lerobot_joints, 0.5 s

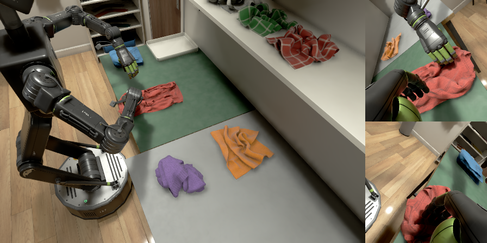R joints 50 46 -78 110 82 -53 -41, 348 -84 829, -1 0 -100, -8 100 0, 38, tips 15 20 124, 21 73 125, 4 73 125, -12 74 121, -27 76 109. L joints 71 52 -84 114 85 -51 -22, 416 104 933, 7 2 -100, -18 98 0, 56, tips 15 -11 124, 21 -82 126, 4 -82 126, -13 -83 121, -28 -84 110. Torso joints 457. Base. Camera 224 -1034 1803, 28 59 -76, 91 -42 0
{"right_j1.pos": 50.3, "right_j2.pos": 46.4, "right_j3.pos": -77.5, "right_j4.pos": 110.1, "right_j5.pos": 82.5, "right_j6.pos": -53.4, "right_j7.pos": -40.7, "right_grip.pos": 40, "right_thumb_x.pos": 15.1, "right_thumb_y.pos": 20.0, "right_thumb_z.pos": 124.1, "right_index_x.pos": 21.0, "right_index_y.pos": 73.3, "right_index_z.pos": 125.1, "right_middle_x.pos": 3.7, "right_middle_y.pos": 73.1, "right_middle_z.pos": 125.2, "right_ring_x.pos": -12.2, "right_ring_y.pos": 74.3, "right_ring_z.pos": 121.3, "right_little_x.pos": -27.5, "right_little_y.pos": 75.9, "right_little_z.pos": 109.0, "left_j1.pos": 71.4, "left_j2.pos": 51.5, "left_j3.pos": -83.6, "left_j4.pos": 114.3, "left_j5.pos": 84.9, "left_j6.pos": -51.2, "left_j7.pos": -22.0, "left_grip.pos": 58, "left_thumb_x.pos": 15.1, "left_thumb_y.pos": -11.3, "left_thumb_z.pos": 124.2, "left_index_x.pos": 21.0, "left_index_y.pos": -82.3, "left_index_z.pos": 125.6, "left_middle_x.pos": 3.8, "left_middle_y.pos": -82.1, "left_middle_z.pos": 125.5, "left_ring_x.pos": -12.7, "left_ring_y.pos": -82.9, "left_ring_z.pos": 121.3, "left_little_x.pos": -27.8, "left_little_y.pos": -84.4, "left_little_z.pos": 109.6, "t1.pos": 456.6, "forward.pos": 0.0, "left.pos": 0.0, "turn_left.pos": 0.0}

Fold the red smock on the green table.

{"right_j1.pos": 50.1, "right_j2.pos": 46.2, "right_j3.pos": -77.7, "right_j4.pos": 109.8, "right_j5.pos": 82.5, "right_j6.pos": -53.3, "right_j7.pos": -41.3, "right_grip.pos": 31, "right_thumb_x.pos": 15.1, "right_thumb_y.pos": 24.0, "right_thumb_z.pos": 124.1, "right_index_x.pos": 21.0, "right_index_y.pos": 69.3, "right_index_z.pos": 125.1, "right_middle_x.pos": 3.7, "right_middle_y.pos": 68.1, "right_middle_z.pos": 125.2, "right_ring_x.pos": -12.2, "right_ring_y.pos": 70.3, "right_ring_z.pos": 121.3, "right_little_x.pos": -27.5, "right_little_y.pos": 69.9, "right_little_z.pos": 109.0, "left_j1.pos": 71.4, "left_j2.pos": 51.5, "left_j3.pos": -83.6, "left_j4.pos": 114.2, "left_j5.pos": 84.9, "left_j6.pos": -51.2, "left_j7.pos": -22.0, "left_grip.pos": 58, "left_thumb_x.pos": 15.2, "left_thumb_y.pos": -11.4, "left_thumb_z.pos": 124.2, "left_index_x.pos": 20.9, "left_index_y.pos": -82.7, "left_index_z.pos": 125.6, "left_middle_x.pos": 3.8, "left_middle_y.pos": -82.2, "left_middle_z.pos": 125.5, "left_ring_x.pos": -12.7, "left_ring_y.pos": -83.1, "left_ring_z.pos": 121.4, "left_little_x.pos": -27.7, "left_little_y.pos": -84.6, "left_little_z.pos": 109.6, "t1.pos": 456.6, "forward.pos": 0.1, "left.pos": 0.0, "turn_left.pos": 0.0}
